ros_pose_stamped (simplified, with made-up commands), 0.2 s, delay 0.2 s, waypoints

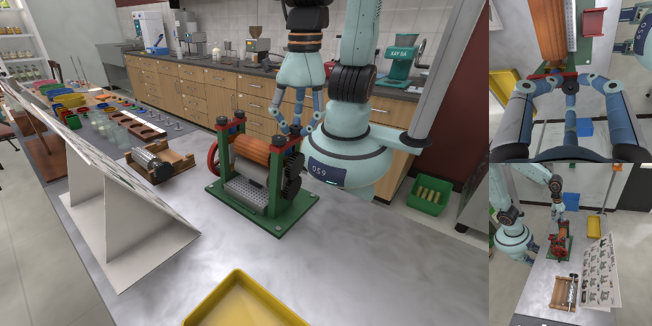R 339 36 229, -1 0 -100, -83 55 1, 27, tips 0 -21 147, 19 10 146, -19 11 147. Base. Camera 751 278 424, -61 -59 -52, -69 72 -1
pose: {position: {x: 0.3393, y: 0.0356, z: 0.2292}, orientation: {x: 0.473, y: -0.881, z: -0.001, w: 0.005}}
gripper: {position: 0.0272}
thumb: {thumb_x: 0.0000, thumb_y: -0.0213, thumb_z: 0.1465}
index: {index_x: 0.0192, index_y: 0.0099, index_z: 0.1463}
middle: {middle_x: -0.0188, middle_y: 0.0114, middle_z: 0.1466}
base: {forward: 0.0000, left: 0.0000, turn_left: 0.000}

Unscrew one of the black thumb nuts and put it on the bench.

pose: {position: {x: 0.3392, y: 0.0356, z: 0.2292}, orientation: {x: 0.013, y: -1.000, z: 0.001, w: 0.003}}
gripper: {position: 0.0327}
thumb: {thumb_x: 0.0000, thumb_y: -0.0247, thumb_z: 0.1467}
index: {index_x: 0.0208, index_y: 0.0111, index_z: 0.1463}
middle: {middle_x: -0.0213, middle_y: 0.0127, middle_z: 0.1467}
base: {forward: 0.0001, left: 0.0005, turn_left: 0.001}
